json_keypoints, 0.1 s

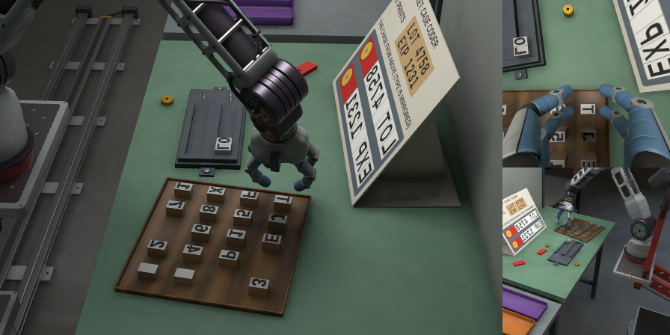R 854 -85 70, 6 42 -91, 99 -15 0, 39, tips 18 -27 146, 18 27 147, -18 28 147, -18 -28 146. Camera 857 -1201 927, -4 80 -60, 100 5 -1
{"arm": {"points": [845.8, -134.6, 178.6, 824.6, -80.4, 69.6, 882.6, -89.2, 69.7], "thumb": [18.4, -27.4, 146.4], "index": [18.4, 27.3, 146.9], "middle": [-18.4, 27.8, 146.7], "ring": [-18.4, -27.8, 146.4]}}

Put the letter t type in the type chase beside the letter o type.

{"arm": {"points": [847.5, -136.3, 164.6, 827.0, -82.2, 55.5, 885.1, -91.4, 55.9], "index": [18.4, 27.1, 147.3], "middle": [-18.4, 28.3, 147.0], "ring": [-18.4, -28.4, 147.2]}}
